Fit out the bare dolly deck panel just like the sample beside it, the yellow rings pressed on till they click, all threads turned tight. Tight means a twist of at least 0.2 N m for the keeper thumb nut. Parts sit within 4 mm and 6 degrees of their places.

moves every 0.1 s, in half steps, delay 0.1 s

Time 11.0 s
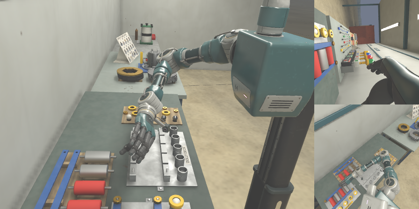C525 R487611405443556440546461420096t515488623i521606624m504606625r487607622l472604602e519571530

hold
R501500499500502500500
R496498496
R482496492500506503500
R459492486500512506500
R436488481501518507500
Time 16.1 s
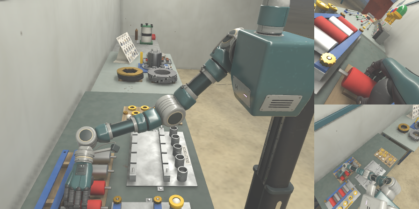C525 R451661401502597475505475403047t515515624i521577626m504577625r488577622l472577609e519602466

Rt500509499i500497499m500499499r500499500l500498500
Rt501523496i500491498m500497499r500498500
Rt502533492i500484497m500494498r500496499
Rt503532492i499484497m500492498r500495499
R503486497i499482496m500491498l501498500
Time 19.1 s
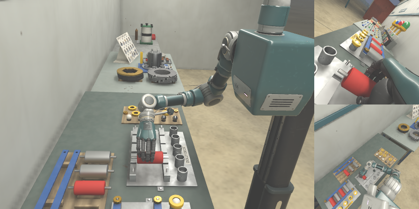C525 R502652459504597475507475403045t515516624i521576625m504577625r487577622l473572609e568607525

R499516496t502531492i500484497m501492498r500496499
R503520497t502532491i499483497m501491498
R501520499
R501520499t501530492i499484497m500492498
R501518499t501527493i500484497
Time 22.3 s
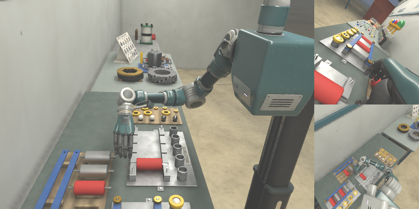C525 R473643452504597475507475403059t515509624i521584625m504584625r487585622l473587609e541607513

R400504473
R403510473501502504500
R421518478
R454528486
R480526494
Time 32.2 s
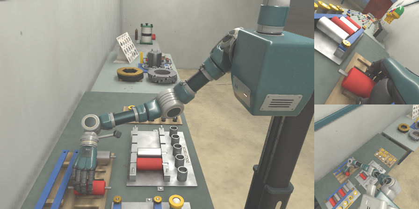C525 R450661424502597475505475403048t515514624i521578626m504578626r487577622l473578609e519603482

Rt501512498i499494499m500497499r500498499
Rt502524495i499488498m500494498r501496499l500498500
Rt502531492i499484497m500491498r501495499
hold
Rt502531492i500481496m500489498l500497500
R503486497
R503466497r500495499
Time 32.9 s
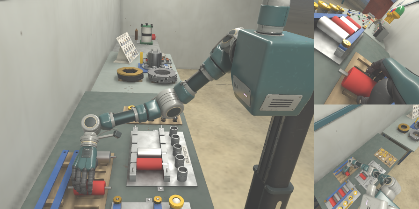C525 R450660424502597475505475403044t515517624i521576625m504576625r488576622l472572609e519603483

R511442509t502530493i499484497m501491498
R523420528t501526494i499486497m501492498
R538424552t501522495i500488498m501493498r500497500
R552444570t500519496i500490498m500494498r500498500
R560468581t500517497m500495499
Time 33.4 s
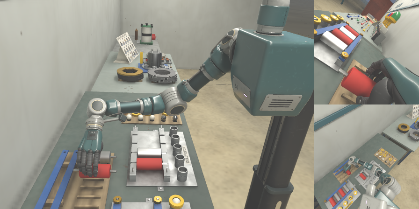C525 R457644434501597475505475403044t516516624i521576625m504576625r487576622l472572609e527605497

R562480587
R564488585500498500500t500523495i500488498m500493498r500497500
R564494585t501528493i500486497m500492498r500496499
R565498587t501530492i500485497
R564500588t501532492i499483497m500490498l500499500
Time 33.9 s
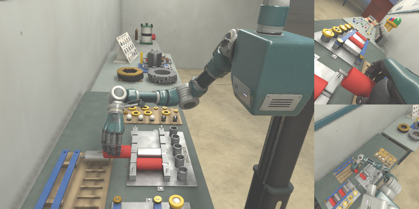C525 R474641457501597475505475403044t516516624i521575625m504576625r487575621l472572609e544606517

R564498588
R562500587t500530492i499484497m501491498
R564502585t500527494i500486497m501492498
R564506585t499521496i500489498m501494499r501498500
R562514584t499518497i500491499
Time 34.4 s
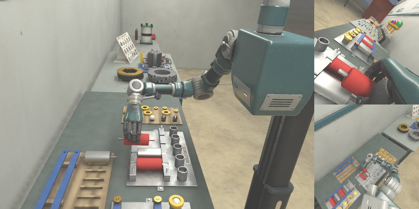C525 R492642483501597475506475403045t515516625i521575626m504576626r487575621l472571609e563600532

R560526581t499516498i500492499m500495499r500499500
R547534565t499514498i500493499m500496499
R527538538501498499500t499514498i500494499
R512532513
Rt500518497i500492499m500495499
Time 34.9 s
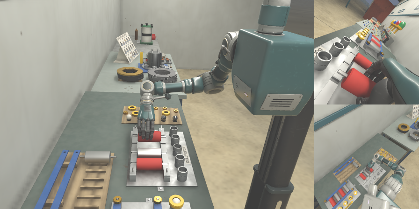C525 R501650495502597475507475403045t515515625i521575626m504576626r487576622l472571609e573597537

Rt500520496i500491498r500498500
hold
Rm500494498
R501500499t501523495i500489498m500493498r500497499
R499506496t501525495i500488498
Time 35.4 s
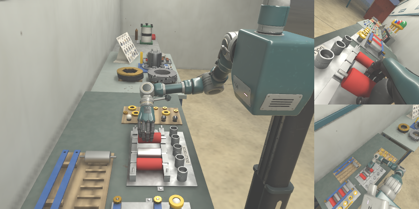C525 R501651495502597476507476403045t515516625i522575625m504576626r487575622l472571609e573597537

R500512494500502500500t501527494i499487498m500492498
R502516496
R504520499t501526494
R501520499t501525494m501493498
R501518499t501523495i500488498
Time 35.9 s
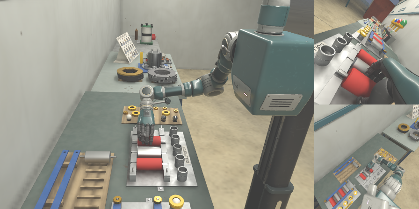C525 R500657495502597476506475403044t515516624i521575626m504576626r487575621l472571609e572599535

R501518499t500522496i500489498
R503514497t500521496r501498500
Rm500494498
Rt500520496i500490498
Rr500498500
hold
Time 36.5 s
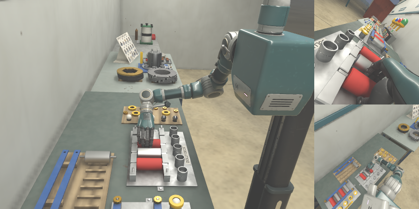C525 R500659495502597475506475403045t515515624i521576625m504576625r487576622l472571609e572600534

Rt500511498i500495499m500497499r500499500
Rt500500501i499500500m500500501r501500500
Rt500499500i500501500m500501500r500501500l500501500
Rt500499500i500502500m500502500r500502500l500502500
Rt500499499i500502500m500502499r500503500l500503500
Rt500498500i500503500m500503500r500503500l500504500
Rt500497500i500504500m500503500r500504500l500509500
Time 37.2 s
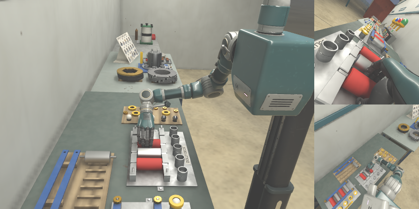C525 R500659495502597476506475403051t515513624i521578626m504579625r488579622l472574609e572600534

Rt500499500m500503500l500509500
hold
Rt500501500
R501498499l500501500
R501496499
R501484499
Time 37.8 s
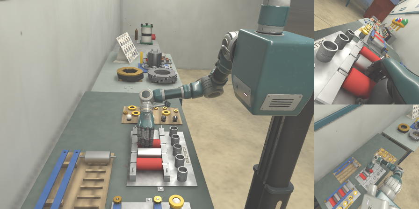C525 R500659495502597476506475403055t515512624i521581626m504582625r488581622l472584609e572600534

R503466497
R489448491t500497500i500503500m500503500r500503500l500503500
R462432478
R433434464
R415456453r500501500
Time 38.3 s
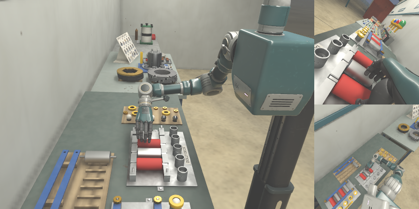C525 R493645491502597476506476403060t515510624i521584626m504584625r488584622l472587609e565598535

R405478449
R401488447
R403494446
R403498446
R404504447
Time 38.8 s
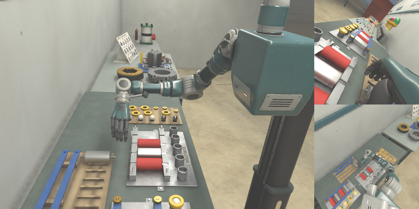C525 R469643479503597476505475403060t515509624i521584626m504584625r488584622l472587609e539601521

R404512447
R422520455
R451528472
R479526487
hold
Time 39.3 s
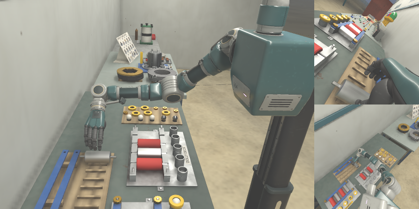C525 R448649469503597475505475403060t515509624i521584626m504584625r488584622l472587609e521597507

hold
hold
hold
R501516499
R501532499
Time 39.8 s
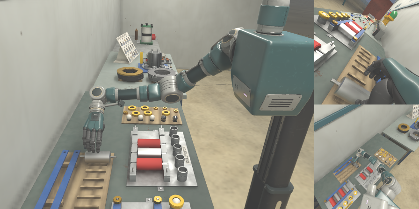C525 R448649469502597475505475403060t515509624i521584626m504584625r488584622l472587609e521597506

R503542497
R503542497t500503500i500498500m500497500r500497500l500498500
R503534497t500508500i500492500m500492500r500492500l500492500
R501522499t500503500i500498500m500499500r500495500l500494500
R503510500t501513499i500494500m500497500r500495500l500495500
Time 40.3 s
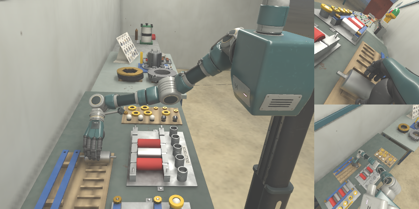C525 R448660469502597475505475403051t515514625i521580626m504579625r488579622l473581609e519597502

Rt500503500m500496500r500497500
Rt500499500i500495500r500499500l500497500
Rt500503500i500498500m500499500l500496500
R504500499500502500500t501516497i500493499m500498499r500498500
Rt502529493i499487497m500495498r500497499
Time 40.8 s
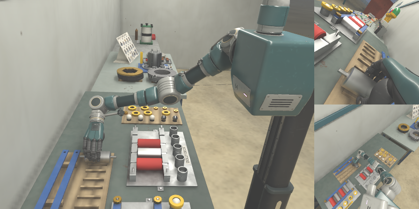C525 R448661469502597475505475403047t515516625i521577626m504578625r488578622l473576609e519597502

Rt503532491i499484497m500492498r500496499
R503494497i499483497r500495499
R503478497t503531491i500482496m501490498l500498500
R504458499
R515434510
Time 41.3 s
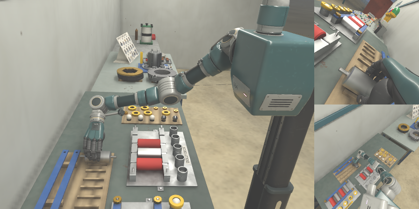C525 R448659469502597475504475403044t516519624i521577625m504578625r487578621l473574609e521597504

R530420524
R551430543t501529492i499484497m500492498
R566452556t501527493m500493499
R574470562t501526494i499485498
R577482562t500525494i500486498m500494499
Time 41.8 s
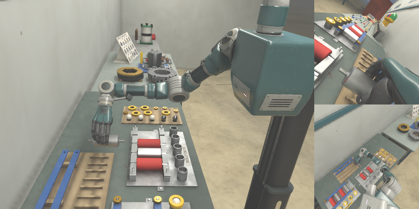C525 R461642481501597476504476403044t516518624i521577625m504577625r487577621l473574609e536600520

R577490562500498500500t500524495r501497500
R577496565t500523495i500487498e568486557
R577498565t500522495i500488498m500495499
R579500566t500521495
R577504565
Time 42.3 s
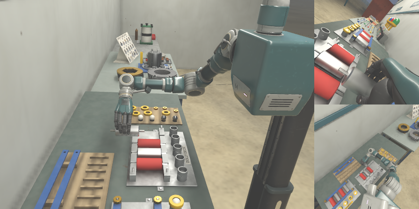C525 R480641496501597476505476403044t516518624i521577626m504578625r488577622l473574609e556596534

R576510563t500524494i499486497m500494498
R573522560t501527493i499485497m501493498r500496499
R565532554t501529492i499484497
R543538534t501530491m501492498
R519534515m500492498
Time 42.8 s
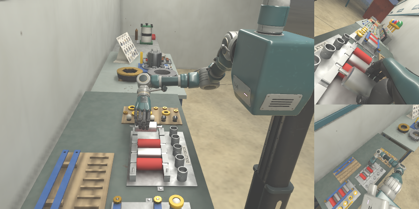C525 R499648513502597475506475403044t516518624i521577625m504577625r488577621l473573609e571593540

R507522502i500483497
hold
Rt500528493i500484497m500493499
Rt500526494i500485498
Rt500522495i500487498m500494499r500497500
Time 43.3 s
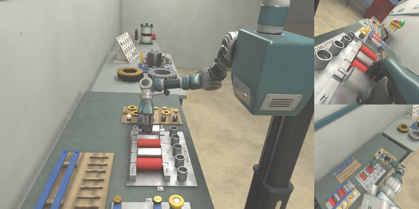C525 R499651513502597476506475403044t515518624i521577626m504577625r488577621l473574609e571594540

R501504499500498500500t499520496i500489498m500495499
R500510497t499517497i500491499m500496499r500498500
R500516497t499517497
R501518499t501521496i499490498
R503518500t501524495i499488498m501495499r500497499
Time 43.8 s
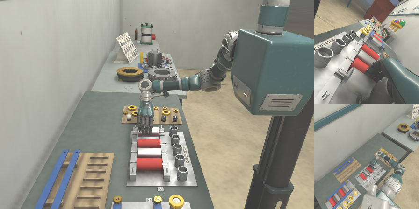C525 R499655513502597475507475403045t515517624i521577626m504577625r488577622l473574609e570595538

R503518497t501525494
R503518497i500487498m500494499
R503516497m500494498r500497500
R501508499
R501502499
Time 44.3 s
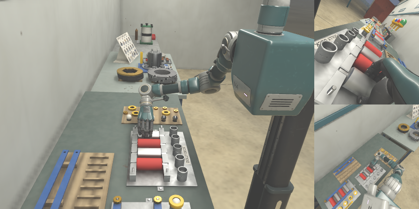C525 R499659513502597475507475403044t515518624i521577626m504577625r487577622l473574609e569597537

hold
Rt502526493i500486497l500499500
R501498499t502527493
Rm500493498
hold
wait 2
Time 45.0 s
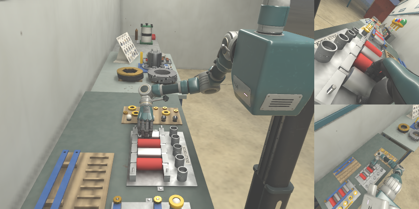C525 R499659513502597475507475403048t515516624i521579625m504579625r487579622l473574609e569597537

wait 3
Rt501525494m500493499
Rt500512498i500493499m500497499r500498500
Rt500499500i500501500m500501500r500501500l500501500
hold
Rt500499500i500502500m500502500r500502500l500502500
Rt500499500i500502500m500502500r500503500l500503500
Rt500497500i500503500m500503500r500504500l500504500
Rt500497500i500503500r500502500l500504500
Rt500496500i500501500m500501500l500505500
Rt500498500l500506500
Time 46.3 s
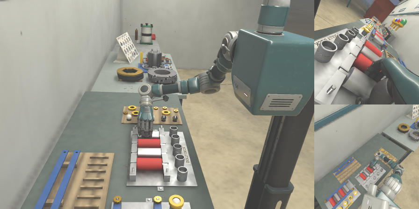C525 R499659513502597475507475403054t515513625i521582625m504582625r487582622l473580609e569597537

hold
hold
R503496497
R503488497t500501500
R503480500
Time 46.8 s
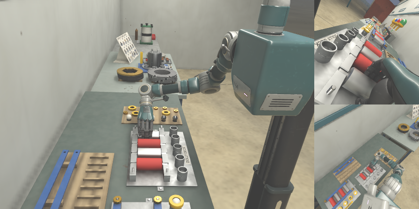C525 R499658513502597475507475403055t515512625i521582626m504582625r487582622l473584609e569597537

R501464499
R501444499
R503442497
R503456497
R503476497
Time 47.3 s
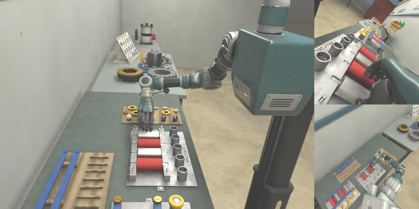C525 R499647513502597476507476403054t515513625i521582626m504582625r487582622l473584609e571593541

R501490499
hold
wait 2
R503498497t500499500i500501500
Rt500493501i500508501m501504501r500493498l500498500
Rt500484501i501517501m501513502r501476487l502480497
